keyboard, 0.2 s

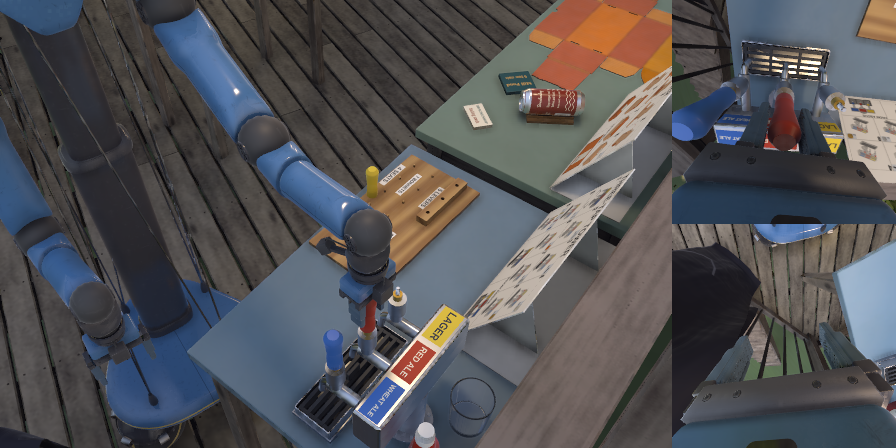R -469 1191 663, 0 100 0, 84 0 54, 94. L 22 1026 673, 0 100 0, 70 0 71, 41. Base. Camera 1341, -3 76 65, 100 4 0

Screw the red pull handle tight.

L> s1 q25
